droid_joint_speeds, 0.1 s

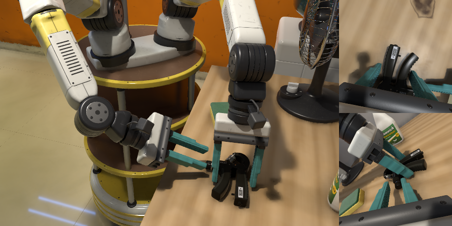R joints 38 51 27 91 49 46 -100, 725 -145 40, 38 80 -46, 73 -57 -38, 30. L joints -15 62 9 52 -14 56 -13, 799 -102 20, 20 -16 -97, -61 -79 1, 73. Camera 1170 -463 551, -72 38 -58, 46 89 1

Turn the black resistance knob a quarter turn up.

[-0.02, 0.03, 0.00, -0.02, 0.00, -0.01, 0.00, 0.73, 0.00, 0.01, 0.00, -0.01, 0.00, 0.01, 0.00, 0.34]
